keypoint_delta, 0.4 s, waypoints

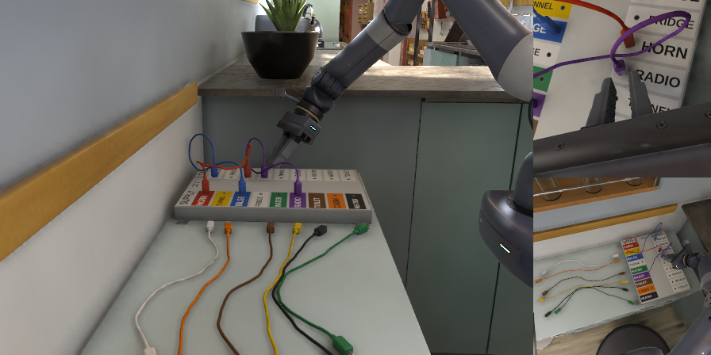R 20 315 1183, -57 78 -26, -42 0 91, 18. Base. Camera 383, 0 29 96, 100 0 0

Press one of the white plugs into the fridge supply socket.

R538381502506515524497502529 B500500500
